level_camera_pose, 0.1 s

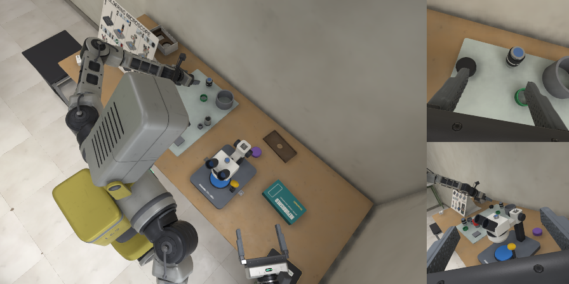R 191 810 98, -13 7 99, 99 1 12, 110. L -36 1045 850, 48 72 51, 73 0 -68, 76. Base. Camera 1170, 6 90 43, 100 -7 0
R548703274487507599599501512110 L491761463548572551573500432076 B500500500

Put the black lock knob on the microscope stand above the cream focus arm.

L488766474548571551573500432076
